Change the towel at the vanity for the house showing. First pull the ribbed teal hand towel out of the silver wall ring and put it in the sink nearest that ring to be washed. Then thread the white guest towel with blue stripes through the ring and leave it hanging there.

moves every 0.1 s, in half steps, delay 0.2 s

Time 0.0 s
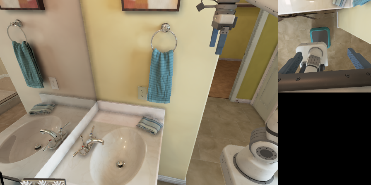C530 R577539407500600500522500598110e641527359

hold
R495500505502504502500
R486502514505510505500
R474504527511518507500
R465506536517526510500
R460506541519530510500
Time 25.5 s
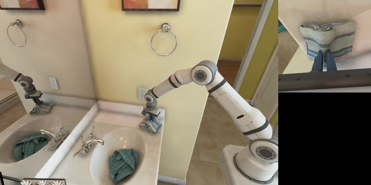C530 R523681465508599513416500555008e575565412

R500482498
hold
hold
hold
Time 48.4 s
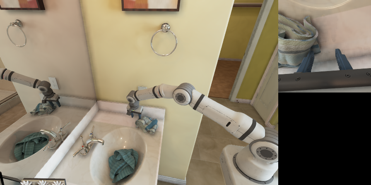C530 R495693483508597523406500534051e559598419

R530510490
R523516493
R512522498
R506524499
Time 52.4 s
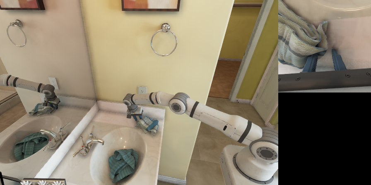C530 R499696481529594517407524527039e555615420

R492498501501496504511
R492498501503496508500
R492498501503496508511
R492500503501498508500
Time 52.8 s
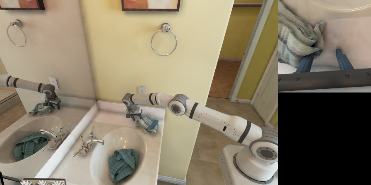C530 R497696481527595518406522525059e555614420

R492500503501498506511
R492500503501498506500
R490500501501496506511
R490500501501496506500
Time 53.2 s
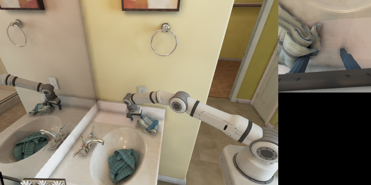C530 R496696482522596519404517523079e555611420

R492500501
R496500501502498502500
hold
hold
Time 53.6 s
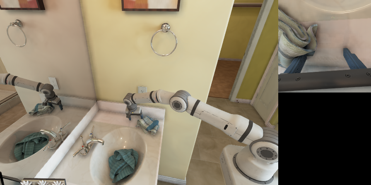C530 R494696482518596521403514522089e555610419

hold
R508498499500500500487
R519498496500498500474
R525498495
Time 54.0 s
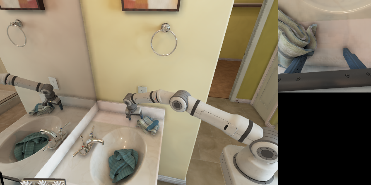C530 R494696482518596521403513521089e555609419

R527500493498500500474
R525502495
R521502495500500500483
R517504496
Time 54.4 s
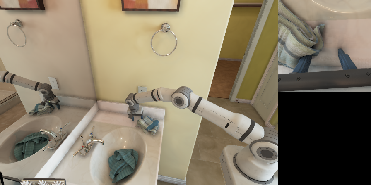C530 R498696481518596521403513520054e557602420

R513506496
R508508499
hold
R502504500
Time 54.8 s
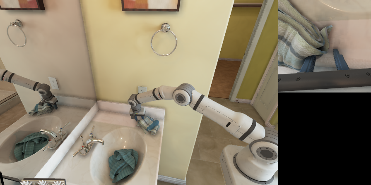C530 R502697481518596521403513520042e558599419

R502504500500500502497
hold
R502502500500500500500
R500502500
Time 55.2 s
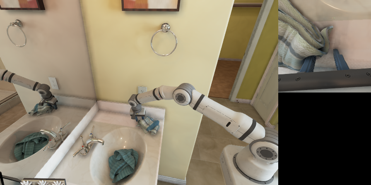C530 R502697481517596521403513520039e559599420

hold
hold
R502504498500500498493
R506504499499500496485
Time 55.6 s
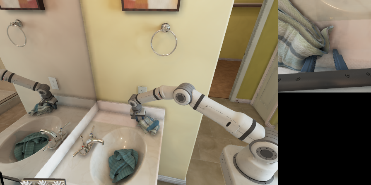C530 R502697481518596521403513520039e558599419

R506504499499500496500
R508502499499500494492
R510504499
R508504499499500496493
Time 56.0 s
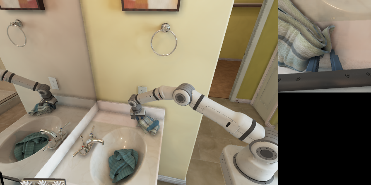C530 R503698480520596520403515520020e558600420

R508502499
R508502499500500498495
R508502499
R506500499
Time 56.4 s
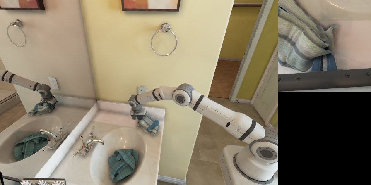C530 R504698480522596520404518520004e558600420

hold
hold
hold
R492490501501500504500
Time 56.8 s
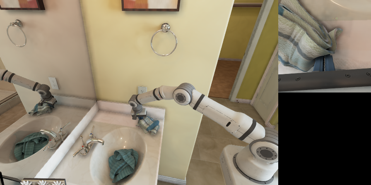C530 R505698480523595520404518520002e559599420

R482480502501500510500
R474468501502500512500
R474462501502500512500
R472456498504500515500
R474452497502500514500
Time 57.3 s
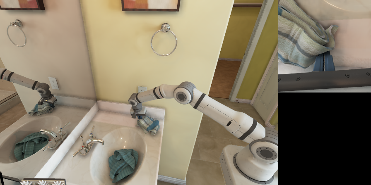C530 R502693480517596521403512521002e559595419

R478448495502500514500
R480448495502500514500
R480446495504500515500
R482448496504500515500
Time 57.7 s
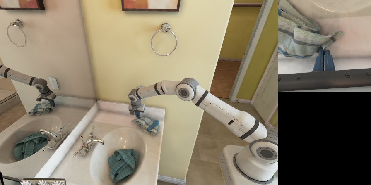C530 R497684480507597523402502521002e562587416

R484456496502500512500
R488466496501500510500
R492480499
R498492500
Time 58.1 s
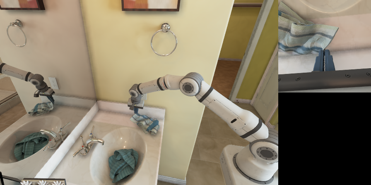C530 R493674479498597525402493521002e564580414

hold
hold
hold
hold
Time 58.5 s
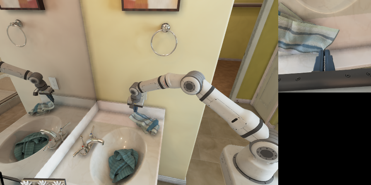C530 R493672478497597525403491521002e564580414

hold
hold
R506484497
R513466494
R522444489
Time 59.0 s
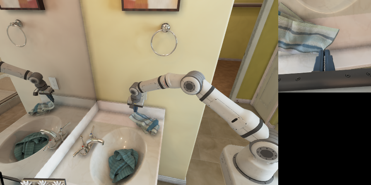C530 R493672478497597525403491521002e565579414

R528432483
R533422482
R533420482
R532422484
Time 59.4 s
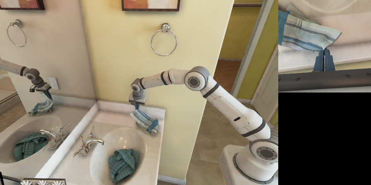C530 R497661476496597525403491520002e570568410

R532422484
R532422484
R531420482
R527420481
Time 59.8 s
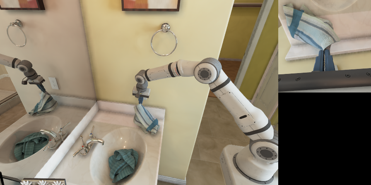C530 R504645473496597525403491520002e578558405

R516424482500500502500
R486444486501500506500
R453466490503500510500
R428494493502500512500
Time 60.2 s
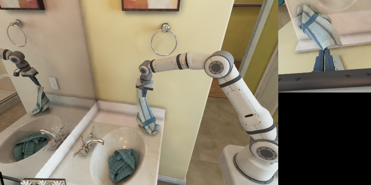C530 R508629469495597525403490520002e584551401

R422512496502500512500
R426526498502500514500
R428532499504500515500
R434540499504500515500
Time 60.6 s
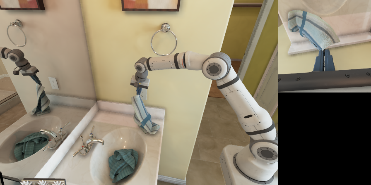C530 R493629467486595527404481520002e577556401

R437546500504500513500
R441550500502500514500
R445548501502500514500
R456540500503500510500
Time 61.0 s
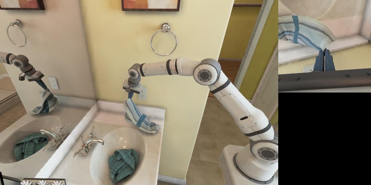C530 R481637467479593529406473520002e570564403

R468528498503500508500
R482514498
hold
hold
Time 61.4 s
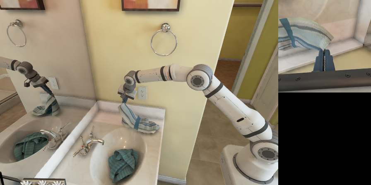C530 R473645467473591531408466519002e566568404

hold
hold
hold
hold
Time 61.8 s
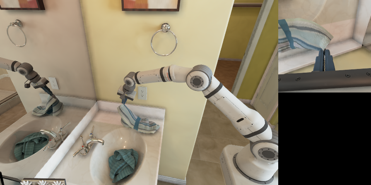C530 R472645467472591531408466519002e566568404

hold
hold
hold
hold
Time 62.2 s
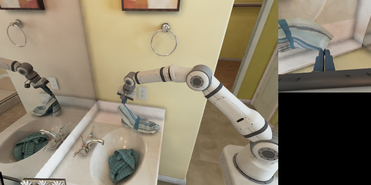C530 R472645467472591531408466519002e566568404

hold
hold
hold
hold
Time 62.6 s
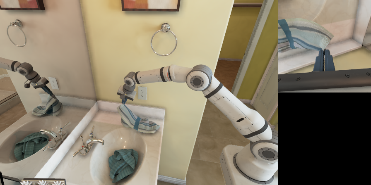C530 R472645467472591531408466519002e566568404

hold
R485502494499500504500
R467508488501500508500
R446514479502500512500
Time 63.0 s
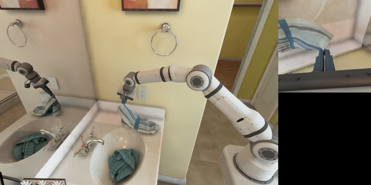C530 R472645467472591531408465519002e566569404

R435518475504500517500
R433522475504500519500
R436528478504500519500
R449538485504500515500
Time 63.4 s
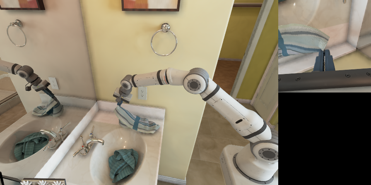C530 R461648463464588532412457519002e561574402

R463548491502500512500
R476554501503500510500
R484554512503500508500
R493552525501500508500
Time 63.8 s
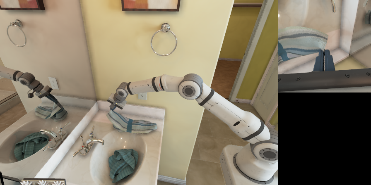C530 R451656460456583534416448518002e556580402

R497548538501500508500
R502542549501500506500
R503536553501498506500
R505534555501500506500
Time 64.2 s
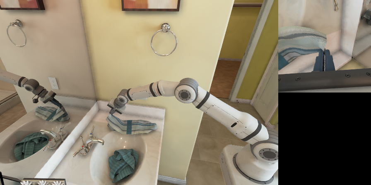C530 R450667466452580535419444517002e555588406

R505534555501500506500
R504528547501500506500
R503522537501500504500
R503510521
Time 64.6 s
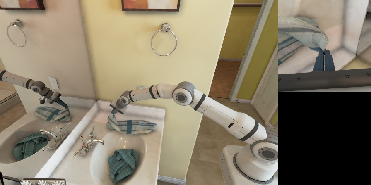C530 R451674477449578535421441517002e555596412

hold
hold
hold
hold
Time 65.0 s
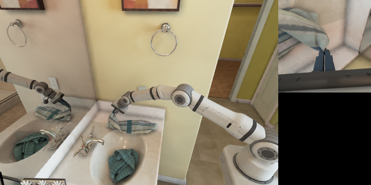C530 R451676481448578536422440516002e555597414

R500500500
R500502502
R498508512504504502500
R497518526506510503500
R493526535508514503500
R493532539510516501500
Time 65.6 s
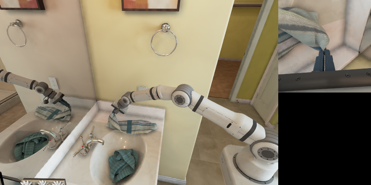C530 R451677482448577538423439517002e554600414

R493534539512516504500
R493534537512518504500
R494532533512518504500
R494532529510516503500
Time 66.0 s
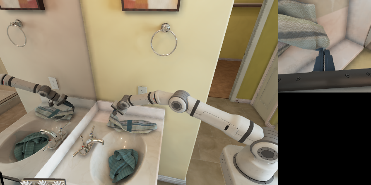C530 R449684490451573548426437521002e552613415

R495528526509512505500
R495524520508510503500
R496512512
hold
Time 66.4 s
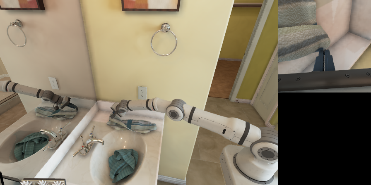C530 R448690496456568558430433525002e551626415

hold
R502500500
hold
R500500498
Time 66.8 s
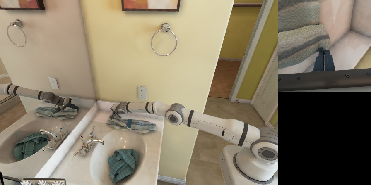C530 R448691497456568559430433525002e551629415

R499502490496496501500
R501504478494490501500
R502504470490486499500
R502504466490484499500
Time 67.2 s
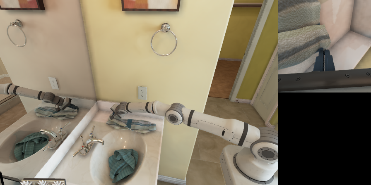C530 R448692495455569557430433525002e551625415

R502504472492486499500
R501502480494490499520
R502502488
hold
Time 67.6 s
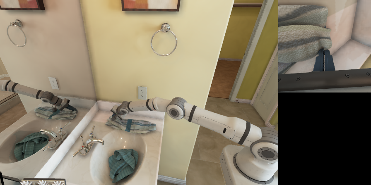C530 R448693490450572548427435521002e551618415

hold
hold
R500500500
hold
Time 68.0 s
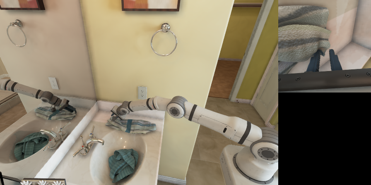C530 R448693489450573547426436521022e551617415

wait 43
R502496498498498500506
R509484493496496498500
R516468488495496493517
R525452481491494489500
R534448474488492484518
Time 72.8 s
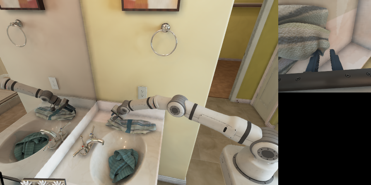C530 R450690487450575544425438521034e552612415

R550456470487492476500
R563470468486492468516
R569478469485490464500
R566484472484492466509
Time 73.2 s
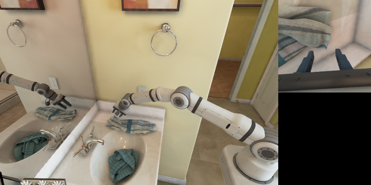C530 R459681482461585535415452521061e555599414

R555488479489494472500
R538492485492496481500
R519496492
hold
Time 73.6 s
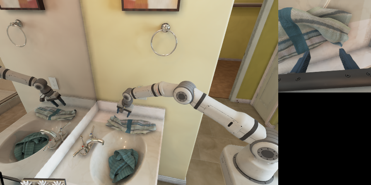C530 R470679477476593527406471520070e557593414

hold
hold
R495510495499498496500
R491520491499496492495
R486534484498496488500
